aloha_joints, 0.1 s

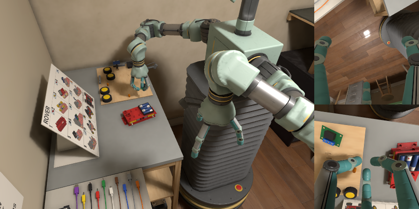R joints 76 50 -79 120 -136 117 144, 419 -226 81, -2 0 -100, 41 91 -1, 20, tips 0 -20 145, 15 9 144, -15 9 144. L joints 133 72 -101 120 -117 140 -93, 332 369 313, 0 0 -100, 0 -100 0, 142, tips 0 82 147, 71 -41 147, -71 -41 147. Torso joints 329. Base. Camera 596 734 825, -20 -72 -67, -96 29 -2
[2.324, 1.254, -1.757, 2.096, -2.040, 2.452, -1.617, 1.00, 0.000, 0.082, 0.147, 0.071, -0.041, 0.147, -0.071, -0.041, 0.147, 1.334, 0.865, -1.376, 2.095, -2.369, 2.045, 2.518, 0.14, 0.000, -0.020, 0.145, 0.015, 0.009, 0.144, -0.015, 0.009, 0.144, 0.329, 0.000, 0.000, 0.000]

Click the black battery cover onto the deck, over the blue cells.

[2.324, 1.254, -1.757, 2.095, -2.040, 2.452, -1.617, 1.00, 0.000, 0.082, 0.147, 0.071, -0.041, 0.147, -0.071, -0.041, 0.147, 1.285, 1.046, -1.326, 2.084, -2.361, 2.018, 2.574, 0.22, 0.000, -0.023, 0.147, 0.020, 0.011, 0.147, -0.021, 0.012, 0.147, 0.329, 0.000, 0.000, 0.000]
